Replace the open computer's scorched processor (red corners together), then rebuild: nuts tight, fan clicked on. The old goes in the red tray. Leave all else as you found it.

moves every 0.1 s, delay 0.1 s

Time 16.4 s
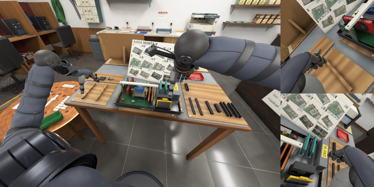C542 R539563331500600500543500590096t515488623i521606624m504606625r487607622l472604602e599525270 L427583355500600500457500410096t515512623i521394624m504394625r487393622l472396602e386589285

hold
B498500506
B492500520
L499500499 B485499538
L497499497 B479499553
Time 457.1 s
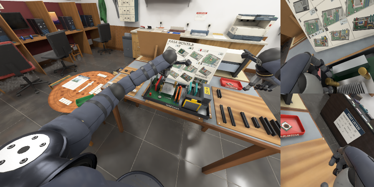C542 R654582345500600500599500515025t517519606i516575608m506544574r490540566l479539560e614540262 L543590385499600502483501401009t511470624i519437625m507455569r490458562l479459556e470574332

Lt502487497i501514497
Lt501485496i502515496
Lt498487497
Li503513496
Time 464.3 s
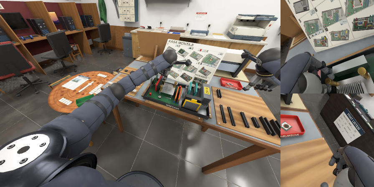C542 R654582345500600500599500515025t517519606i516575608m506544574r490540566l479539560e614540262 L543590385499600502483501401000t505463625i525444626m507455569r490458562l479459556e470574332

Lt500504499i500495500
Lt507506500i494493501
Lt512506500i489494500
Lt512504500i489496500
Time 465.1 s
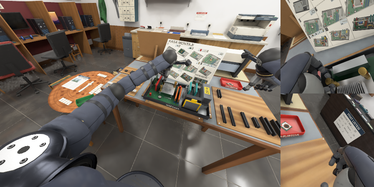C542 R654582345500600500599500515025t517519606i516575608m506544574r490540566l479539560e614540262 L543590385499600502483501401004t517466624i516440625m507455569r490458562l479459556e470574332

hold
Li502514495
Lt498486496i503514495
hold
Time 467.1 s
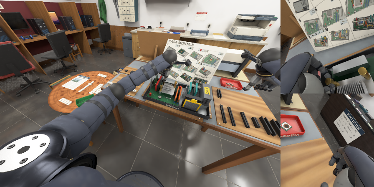C542 R654582345500600500599500515025t517519606i516575608m506544574r490540566l479539560e614540262 L543590385499600502483501401004t516466624i516440625m507455569r490458562l479459556e470574332

Lt498487496i503513496
Lt498486496i503514495
Lt498486496i503514495
Lt498485496i503514495
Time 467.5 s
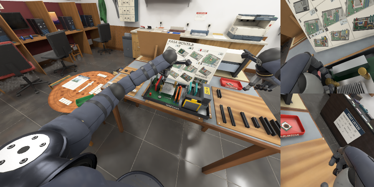C542 R654582345500600500599500515025t517519606i516575608m506544574r490540566l479539560e614540262 L543590385499600502483502401003t513466624i517441625m507455569r490458562l479459556e470574332

Lt499484496i503514495
Lt500484496i503515495
Lt502484496
hold
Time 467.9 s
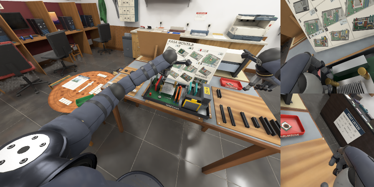C542 R654582345500600500599500515025t517519606i516575608m506544574r490540566l479539560e614540262 L543590385499600502483501401000t508464624i523443625m507455569r490458562l479459556e470574332

Lt496499500i503500500
Lt495501500i505498500
Lt496502500i504497500
Lt501504500i499494500
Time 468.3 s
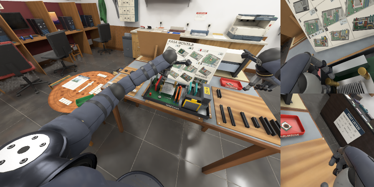C542 R654582345500600500599500515025t517519606i516575608m506544574r490540566l479539560e614540262 L543590385499600502483501401000t503464624i527444625m507455569r490458562l479459556e470574332

Lt508506500i492493500
Lt513506500i488494500
Lt511503499i490498500
Lt506497499i495504500
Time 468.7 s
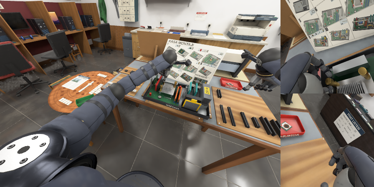C542 R654582345500600500599500515025t517519606i516575608m506544574r490540566l479539560e614540262 L543590385499600502483501401009t512469624i518436625m507455569r490458562l479459556e470574332

Lt503489498i500512498
Lt501485497i502516497
Lt498487497i502514496
Lt498487496
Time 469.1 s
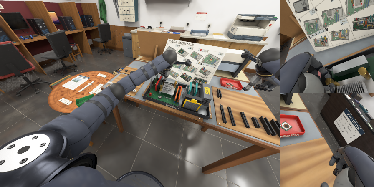C542 R654582345500600500599500515025t517519606i516575608m506544574r490540566l479539560e614540262 L543590385499600502483501401003t516466624i516440626m507455569r490458562l479459556e470574332

Lt498487496i503514495
Lt498486496i504514495
Lt498485496
Lt499484496i503514495
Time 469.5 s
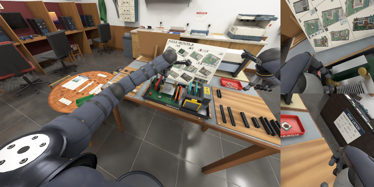C542 R654582345500600500599500515025t517519606i516575608m506544574r490540566l479539560e614540262 L543590385499600502483501401003t512466624i518441626m507455569r490458562l479459556e470574332

Li502514495
Lt501484496i501515495
Lt503484497
Lt497498500i503502500
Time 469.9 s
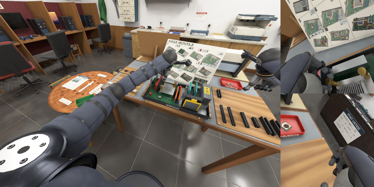C542 R654582345500600500599500515025t517519606i516575608m506544574r490540566l479539560e614540262 L543590385499600502483501401000t507463624i523444626m507455569r490458562l479459556e470574332

Lt495500500i505499500
Lt495501500i505498500
Lt499503500i501496500
Lt506506500i495494500
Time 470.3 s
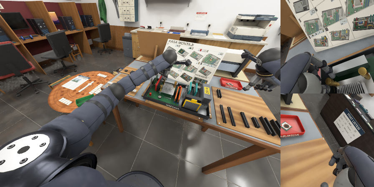C542 R654582345500600500599500515025t517519606i516575608m506544574r490540566l479539560e614540262 L543590385499600502483501401000t502464624i528443626m507455569r490458562l479459556e470574331

Lt511507500i489494500
Lt513505500i489495500
Lt509499499i493501499
Lt504492498i498508498
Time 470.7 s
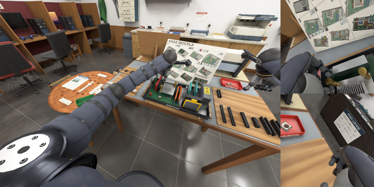C542 R654582345500600500599500515025t517519606i516575608m506544574r490540566l479539560e614540262 L543590385499600502483501401010t514470625i517436626m507455569r490458562l479459556e470574332

Lt501486497i501515497
Lt497486496i502515496
hold
Lt498487496
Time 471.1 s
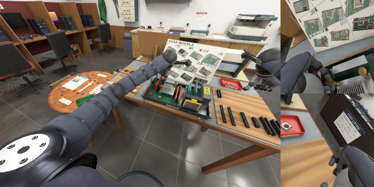C542 R654582345500600500599500515025t517519606i516575608m506544574r490540566l479539560e614540262 L543590385499600502483501401003t515466624i516441625m507455569r490458562l479459556e470574332

Lt498486496i503514495
Lt498485496i504514495
Li504514495
Lt499484496i504514495
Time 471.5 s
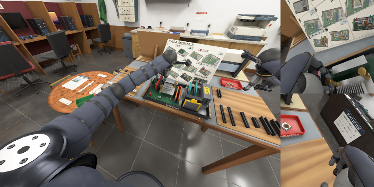C542 R654582345500600500599500515025t517519606i516575608m506544574r490540566l479539560e614540262 L543590385499600502483501401002t512466624i518441625m507455569r490458562l479459556e470574332

Lt500484496i502514495
Li500514496
Lt496497500i502502500
Lt495499500i503500500
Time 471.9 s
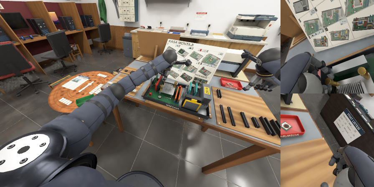C542 R654582345500600500599500515025t517519606i516575608m506544574r490540566l479539560e614540262 L543590385499600502483501401000t507463624i523444625m507455569r490458562l479459556e470574332

Lt495501500i505498500
Lt498502500i503497500
Lt503505500i497494500
Lt509506500i491493500
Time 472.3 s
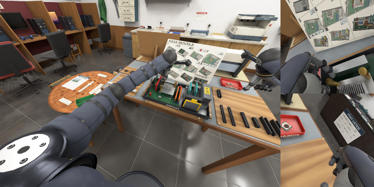C542 R654582345500600500599500515025t517519606i516575608m506544574r490540566l479539560e614540262 L543590385499600502483501401001t503465624i528442625m507455569r490458562l479459556e470574331

Lt513505500i488495500
Lt510502499i491499500
Lt506495499i496506499
Lt502488497i501513497
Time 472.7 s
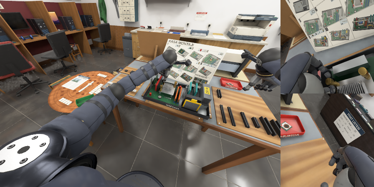C542 R654582345500600500599500515025t517519606i516575608m506544574r490540566l479539560e614540262 L543590385499600502483501401008t515469624i516437626m507455569r490458562l479459556e470574332

Lt501485496i502515496
Lt498487496i503514496
hold
Lt498487496
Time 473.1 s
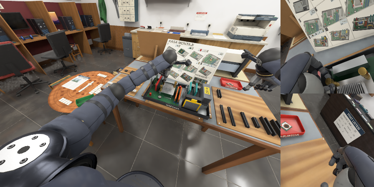C542 R654582345500600500599500515025t517519606i516575608m506544574r490540566l479539560e614540262 L543590385499600502483501401003t515466624i516441625m507455569r490458562l479459556e470574332

Lt498486496i503514495
Lt498485496
Lt499484496i503514495
Li501514495
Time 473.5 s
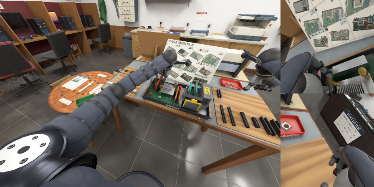C542 R654582345500600500599500515025t517519606i516575608m506544574r490540566l479539560e614540262 L543590385499600502483501401002t511465624i520442625m507455569r490458562l479459556e470574332

Lt502484497i501514496
Li499514495
Lt504490498i500509497
Lt499496499i501503498
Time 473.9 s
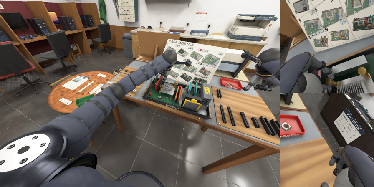C542 R654582345500600500599500515025t517519606i516575608m506544574r490540566l479539560e614540262 L543590385499600502483501401000t507463624i524445626m507455569r490458562l479459556e470574332

Lt495501500i504498500
Lt495502500i503497500
Lt500504500i500494501
Lt507506500i494493500
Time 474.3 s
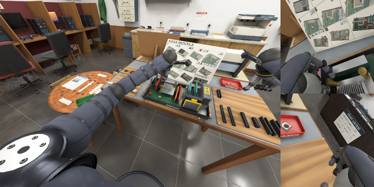C542 R654582345500600500599500515025t517519606i516575608m506544574r490540566l479539560e614540262 L543590385499600502483501401001t502464624i527443625m507455569r490458562l479459556e470574332

Lt511506500i489494500
Lt499500500i501500500
Lt500499500i499500500m500501502r500500501
Lt504501500i496499500m499501505r500502504l500501503
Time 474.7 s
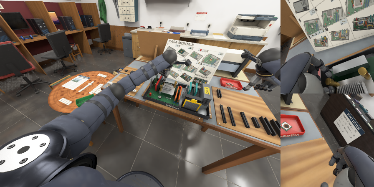C542 R654582345500600500599500515025t517519606i516575608m506544574r490540566l479539560e614540262 L543590385499600502483501401008t509469625i522437626m507455569r490458562l479459556e470574332

Ll500502503
Lt506492500i495502500l500501503
Lt502494500i498504500
Lt501494500i500505500m500500501
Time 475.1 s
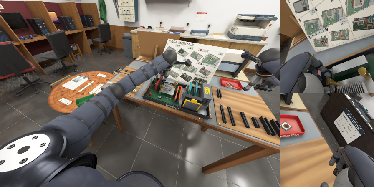C542 R654582345500600500599500515025t517519606i516575608m506544574r490540566l479539560e614540262 L543590385499600502483501401004t514467625i516438626m506456574r490460566l479461559e470574332

Lt500500499i500506500
Lt501494498i501504499
Lt501489497i501508497m500500498r500500498l500500499
Lt502484496i502510496m500500497r500500497l501500497
Lt502484495i502511496
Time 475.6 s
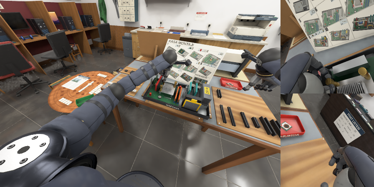C542 R654582345500600500599500515025t517519606i516575608m506544574r490540566l479539560e614540262 L543590385499600502483501401003t514467625i516440626m506456574r490460566l479461559e470574332

Lm500500497r500500497
Li501511496m500500497r500500497l500500498
Lt502486496m500500497l500500498
Lm500500497r500500497l500500498
Lm500500497r500500497l500499498
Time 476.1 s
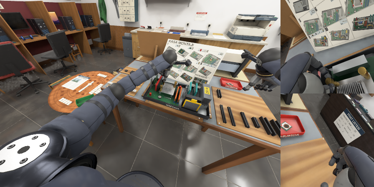C542 R654582345500600500599500515025t517519606i516575608m506544574r490540566l479539560e614540262 L543590385499600502483501401002t515465625i516440625m506456569r490460561l479461555e470574332

hold
Lm500500497r500499498l500499498
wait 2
Lm500499497r499499499l500499499
hold
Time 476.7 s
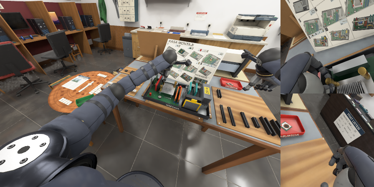C542 R654582345500600500599500515025t517519606i516575608m506544574r490540566l479539560e614540262 L543590385499600502483501401002t514465625i516440625m506456565r490459558l479459552e470574332

hold
Lr500499499
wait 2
Lt501491497i501509497m500500501r500500501l500500501
Lt500502500i500498500m500500502r500501502
Lt500505500i500495500m500500503r500501503l500501502
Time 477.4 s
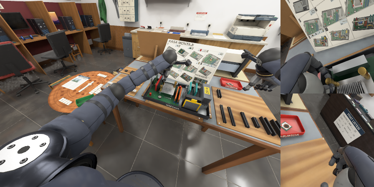C542 R654582345500600500599500515025t517519606i516575608m506544574r490540566l479539560e614540262 L543590385499600502483501401003t514466625i516440625m506455562r490458556l478458552e470574332

Ll501501502
Lt501502500m500500502r500500502l501501502
Li499499500m500501502r500500502
Ll500500501
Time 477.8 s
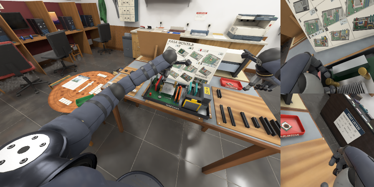C542 R654582345500600500599500515025t517519606i516575608m506544574r490540566l479539560e614540262 L543590385499600502483501401010t515470625i516435625m506455566r490459560l479460554e470574332

Lt501496499i500504499m500500502l500500501
Lt501489498i501511498r500500501l500500501
Lt501484497i502516497
Lt498485497i503514497r500500501
Lm500500501l500500501
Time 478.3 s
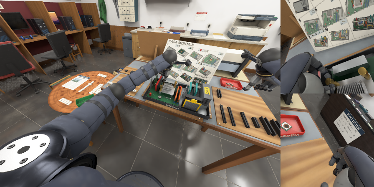C542 R654582345500600500599500515025t517519606i516575608m506544574r490540566l479539560e614540262 L543590385499600502483501401003t515466625i516440625m506455568r490459561l478460556e470574332

Lt498486496i503513495
Lt498485496i502514495r500500501
Lt499484496i502514495
Li503514495
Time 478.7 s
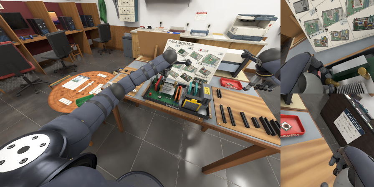C542 R654582345500600500599500515025t517519606i516575608m506544574r490540566l479539560e614540262 L544590385499600502483501401002t512466625i518441625m506455569r490459562l478460556e470574332

Lt501483496
Lt502483497i502514496
Li500514496
Lt496497499i502502500
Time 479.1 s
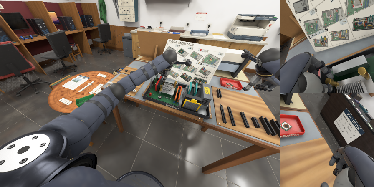C542 R654582345500600500599500515025t517519606i516575608m506544574r490540566l479539560e614540262 L544590385499600502483501401000t508464625i523443625m506455569r490459563l478460556e471574332

Lt495499499i503499500
Lt495501500i504497500
Lt498502500i502496500
Lt504505500i496494500
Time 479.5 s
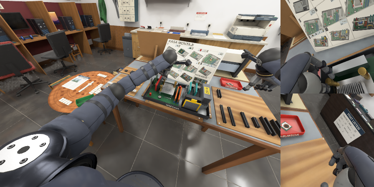C542 R654582345500600500599500515025t517519606i516575608m506544574r490540566l479539560e614540262 L543590385499600502483501401000t502463625i526443626m506455569r490459563l478460556e470574332

Lt510506500i490494500
Lt513506500i489495500
Lt510502499i493500499
Lt505494498i497507498
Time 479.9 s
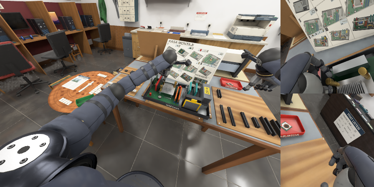C542 R654582345500600500599500515025t517519606i516575608m506544574r490540566l479539560e614540262 L543590385499600502483501401007t511468625i519436626m506455569r490459563l478460556e470574332

Lt502486497i501513497
Lt501484497i502515497
Lt498486497
Lt498486496i502513496
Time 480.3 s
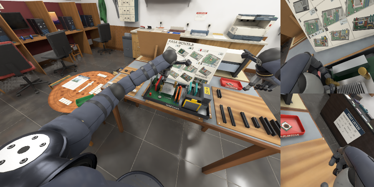C542 R654582345500600500599500515025t517519606i516575608m506544574r490540566l479539560e614540262 L543590385499600502483501401003t515466625i516440625m507455569r490459563l478460556e470574332

Lt498485496i503514495
Lt498485496
Lt499484496i504514495
Lt500483496
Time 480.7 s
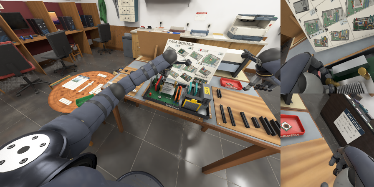C542 R654582345500600500599500515025t517519606i516575608m506544574r490540566l479539560e614540262 L543590385499600502483501401002t512466625i518441626m507455569r490459563l478460556e470574332

Li502514495
Lt503483497i500514496
Lt504484497
Lt496498500i503500500
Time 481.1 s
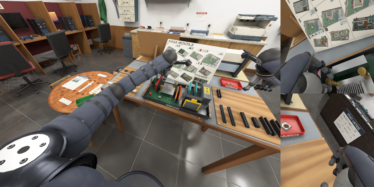C542 R654582345500600500599500515025t517519606i516575608m506544574r490540566l479539560e614540262 L543590385499600502483501401000t507463625i523444625m507455569r490459563l478460556e470574332

Lt495500499i505498499
Lt496502499i504497499
Lt501504500i499494500
Lt507507500i492493500
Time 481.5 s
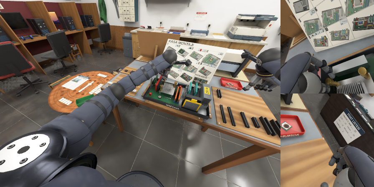C542 R654582345500600500599500515025t517519606i516575608m506544574r490540566l479539560e614540262 L543590385499600502483501401000t502463625i528443625m507455569r490459563l478460556e470574331

Lt512506500i488494500
Lt511503500i490498500
Lt507497499i495504499
Lt503489498i500511498
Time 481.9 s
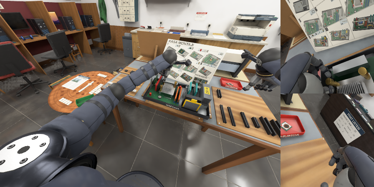C542 R654582345500600500599500515025t517519606i516575608m506544574r490540566l479539560e614540262 L543590385499600502483501401008t513469625i517436625m507455569r490459563l478460556e470574332

Lt501484497i502515497
Lt498486497i502514497
Lt498486496
Lt498486496i503514496
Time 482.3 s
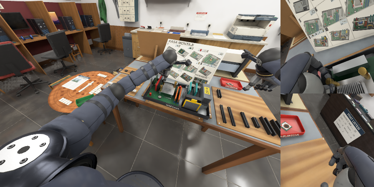C542 R654582345500600500599500515025t517519606i516575608m506544574r490540566l479539560e614540262 L543590385499600502483501401003t514466625i516440625m507455569r490459563l478460556e470574332

Lt499485496i504514495
Lt499484496
Lt500483496i503514495
Li502514495
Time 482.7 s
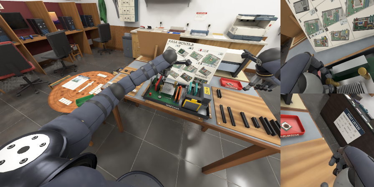C542 R654582345500600500599500515025t517519606i516575608m506544574r490540566l479539560e614540262 L543590385499600502483501401002t511466625i519441626m507455569r490459563l478460556e470574332

Lt502483497
Lt503483497i500514495
Lt496497500i502501500
Lt495500499i504499500
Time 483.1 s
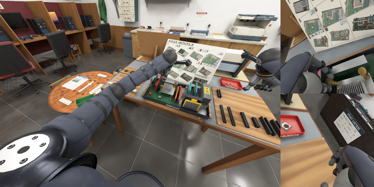C542 R654582345500600500599500515025t517519606i516575608m506544574r490540566l479539560e614540262 L543590385499600502483501401000t506463626i524444625m507455569r490459563l478460556e470574332

Lt496501499i504497500
Lt500503500i501495500
Lt506506500i495493500
Lt511507500i490493500
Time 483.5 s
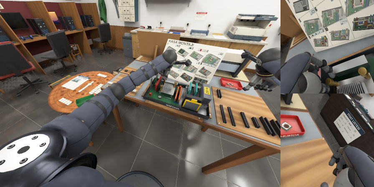C542 R654582345500600500599500515025t517519606i516575608m506544574r490540566l479539560e614540262 L543590385499600502483501401000t502463625i528442625m507455569r490459563l478460556e470574331

Lt512506500i489496500
Lt508500500i493501500
Lt504492499i498509499
Lt502485497i501515497
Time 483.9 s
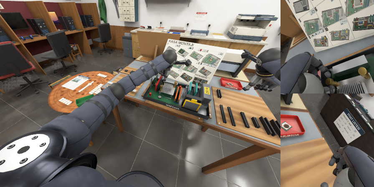C542 R654582345500600500599500515025t517519606i516575608m506544574r490540566l479539560e614540262 L543590385499600502483501401009t514469625i516436625m507455569r490459563l478460556e470574332

Lt498485496i502515496
hold
Lt498486496
Lt499485496i503514495
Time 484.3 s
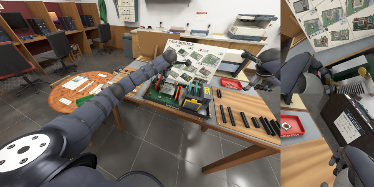C542 R654582345500600500599500515025t517519606i516575608m506544574r490540566l479539560e614540262 L543590385499600502483501401003t514466625i516440625m507455569r490459563l478460556e470574332

Lt499484496i504514495
hold
Lt500483496i503514495
Lt501483497i501514496
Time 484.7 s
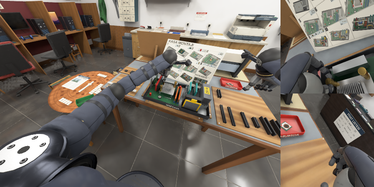C542 R654582345500600500599500515025t517519606i516575608m506544574r490540566l479539560e614540262 L543590385499600502483501401002t511465625i519441625m507455569r490459563l478460556e470574332

Lt502483497i501514496
Lt497496500i503502500
Lt495498499i504500499
Lt495500499i505498499
